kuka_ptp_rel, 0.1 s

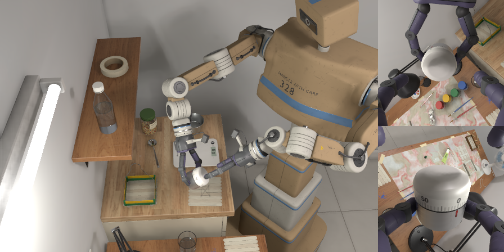R joints 106 -13 128 32 73 -8 -126, 625 -81 1284, 39 61 -69, 83 10 55, 55, tips 0 -37 146, 0 35 146. L joints 80 2 -38 64 -75 -34 128, 580 -26 1334, 51 -58 -63, -85 -21 -49, 88, tips 0 53 147, 0 -52 147. Torso joints 722. Camera 1166 430 2322, -50 -48 -73, -68 74 -2

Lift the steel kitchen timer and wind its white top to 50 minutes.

R: GRIP(40.1)
L: PTP_REL {A1 -0.10, A2 -0.36, A3 -0.31, A4 -1.53, A5 1.52, A6 0.63, A7 -1.72}
L: GRIP(80.0)
L: SET_thumb({thumb_x 0.0, thumb_y -2.4, thumb_z 0.0})
L: SET_index({index_x 0.0, index_y 2.2, index_z 0.0})
